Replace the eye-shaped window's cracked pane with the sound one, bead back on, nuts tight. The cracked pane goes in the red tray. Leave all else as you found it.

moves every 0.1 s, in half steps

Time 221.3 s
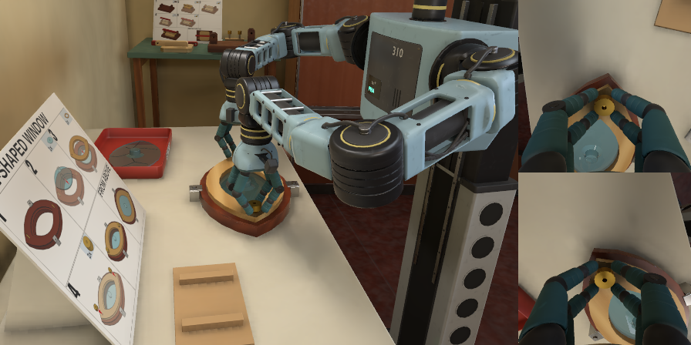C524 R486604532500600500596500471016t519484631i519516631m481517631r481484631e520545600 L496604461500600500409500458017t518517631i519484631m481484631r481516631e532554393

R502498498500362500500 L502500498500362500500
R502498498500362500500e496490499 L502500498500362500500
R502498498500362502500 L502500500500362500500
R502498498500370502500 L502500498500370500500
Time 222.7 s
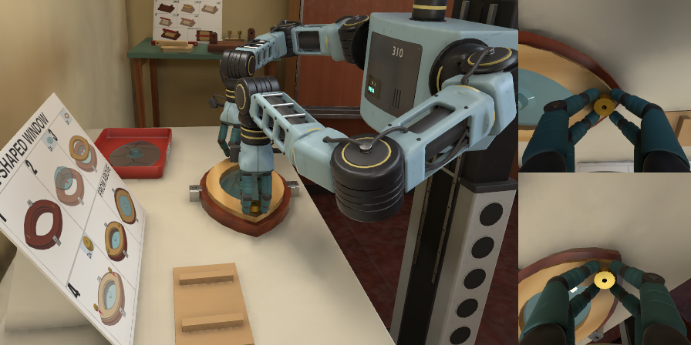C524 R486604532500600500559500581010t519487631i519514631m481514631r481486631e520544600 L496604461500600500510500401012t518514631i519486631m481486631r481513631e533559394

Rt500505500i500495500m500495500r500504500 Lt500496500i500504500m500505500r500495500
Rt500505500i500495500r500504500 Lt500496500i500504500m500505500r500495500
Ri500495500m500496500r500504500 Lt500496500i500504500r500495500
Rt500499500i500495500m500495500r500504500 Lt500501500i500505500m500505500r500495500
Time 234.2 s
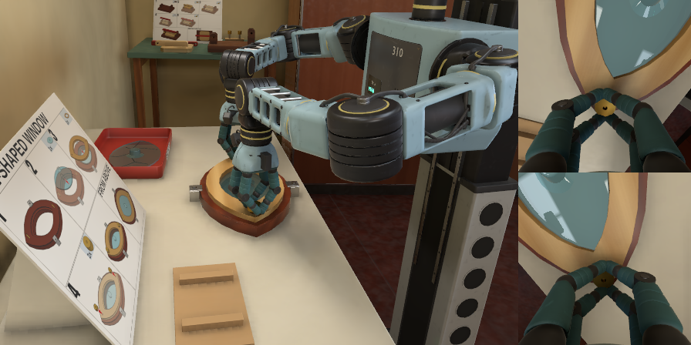C524 R485605532500600500406500535000t520497629i519506631m481507632r481500629e521547600 L496605461500600500592500539000t519503630i519493631m481496630r481506631e530545392

R505498497500640500500m500474484 L502498498502640500500t499488494i500521489m500519489r500479488
R505496495500640500500r500516489 L504496499502640500500t499487493i500524487m500518489r500479488
R503496495500642500500i500477486m500471482r500515490 L502496498500640500500t499489493i500523486m500519488r500475485
R503496495500642500500 L502498498500642500500t499491495i500522488m500515491r500477488
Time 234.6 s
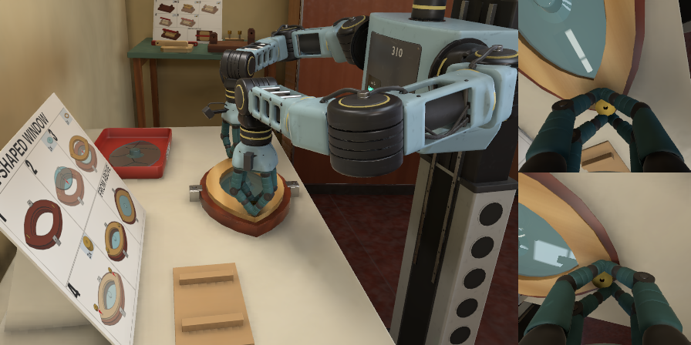C524 R486605533500600499463501593000t521497630i519504631m481512633r481504626e521547600 L496605461500600500591500459000t520499628i519492631m481500628r481508632e530543392

R504496491502618500500 L504498499500616500500t498490494i500525485m500517489r500474485
R502498492502572500500 L502500498500572500500i500527484m500518488r500472483
R500500492500532500500i500476485r500512492 L502500498500532500500t498491495i500524487m500514491r500475486
Lt499491495i500525485m500516489r500472483
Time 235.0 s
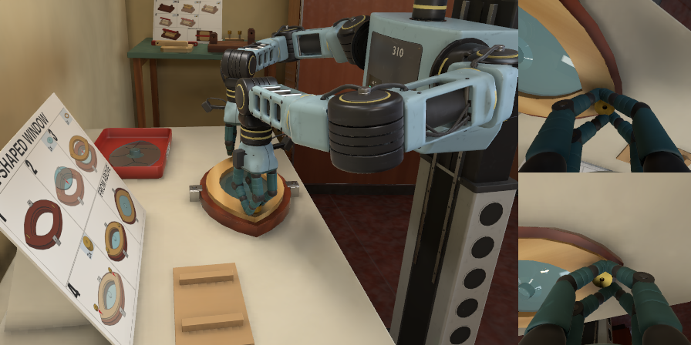C524 R486604533500600500514500599000t520498629i519505631m481513633r481506625e521548600 L496605461500600500559500419000t520498627i519492632m481501628r481510633e530542392

Rm500467481 Li500527484m500517489r500471483
Ri500475484
Rt499513493i500475484m500468482r500510493 Li500527484m500516490
Rt499505497i500484490m500477488r500502498 Lt499499499i500519489m500507495r500481489
Rt499490501i500502497m500496495r500484504 Lt499514502i500501496m500489501r500499496
Rt499480502i500515499m500510498r500472506 Lt499525504i500486499m500476503r500512498
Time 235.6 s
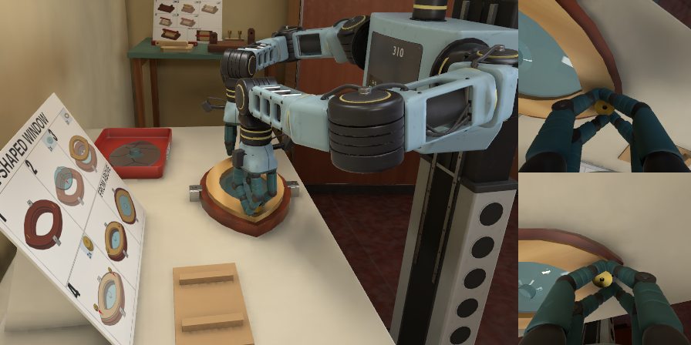C524 R486604533500600500515500599000t520496629i519508631m481513633r481505624e521548600 L496605461500600500558500418000t520499627i519491632m481501627r481511632e530542392

Rt499480502i500516500m500511498r500468507 Lt499526504i500485499m500473504r500513499
Rt499481502r500463508 L502498498t499522502i500484500m500472504r500512500
Rt499492500i500508500r500466505 Lt499508500i500492500m500486501
R502500500t499498500r500489501 Lt499501500m500497500
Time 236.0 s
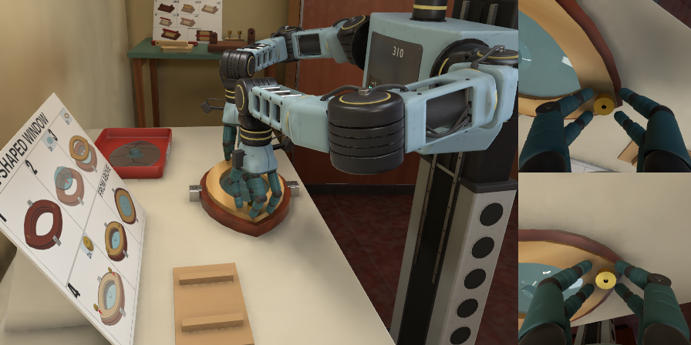C524 R485605531500600500515500599032t519474631i519523631m481523631r481473631e521548600 L496605460500600500558500418035t519527631i519476631m481473631r481523631e530542392

R506496501r500502500 L504496501m500502500
R506486501r500508500 L504484499t500498500m500503500
R504472499t500501500 L502472499
R500462498 L502460499
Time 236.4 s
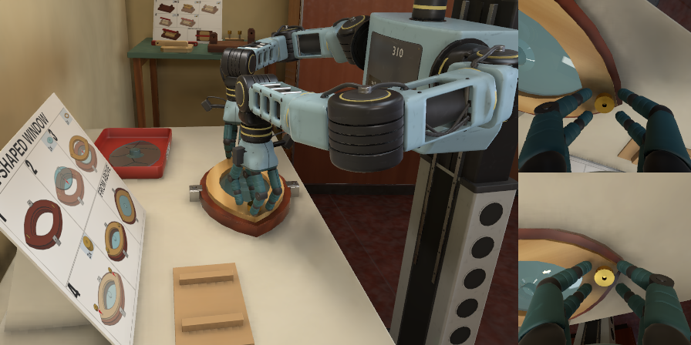C524 R486603532500600500514500599032t518475631i519524631m481524631r481474631e521547600 L496603461500600500558500418033t519525631i519475631m481475631r481524631e530541392

R500456498 L502452499
R502442500500496500500 L501434496501492504500
R501430504500490502500 L497422493506482510500
R497430514501470506500 L492428488512462519500
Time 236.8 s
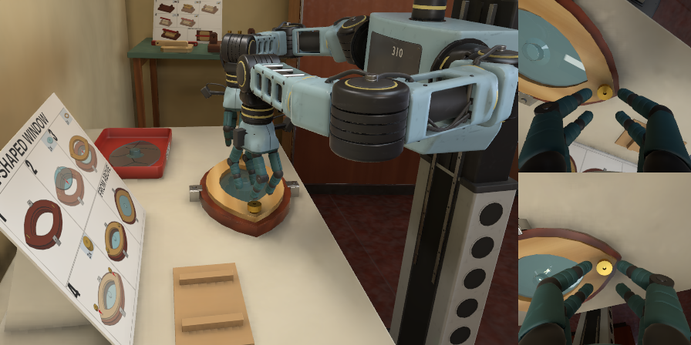C524 R486594532499600499512501599032t519476631i519524631m481524631r481475631e521545600 L496592460497600501561502421033t519525631i519475631m481475631r481524631e530537391

R491440522502448511500 L489446483520444529500
R487454530501430515500 L485464478527432533500e546488445
R486464534502422517500 L485472476533428534500e553498440
R486470536504418519500 L485474476539426534500
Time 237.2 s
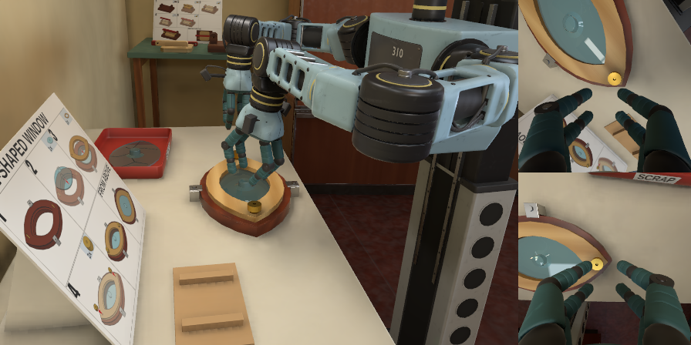C524 R484586536493600498483500599032t519476631i519524631m481524631r481475631e525541604 L493585458480598509580521444033t519525631i519475631m481475631r481524631e537534382

R486472536506420520500 L485476476544428533500
R486474536508422518500 L485478478547432529500
R487476532510428519500 L484478480548438525500
R490480526509442514500 L488482483541452520500
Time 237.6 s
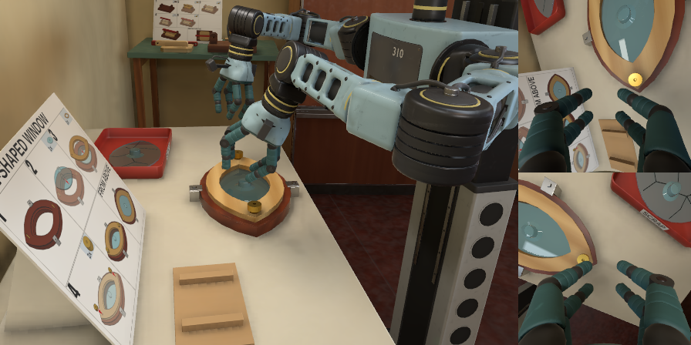C524 R481581542484599496440493580032t519476631i519524631m481524631r481475631e532537608 L489581455457588520588546490033t519525631i519475631m481476631r481524631e547538374

R494486519508458512500 L492488488532464513500
R495492511505476507500 L495492493521480509500
R499496504 L499496496
hold
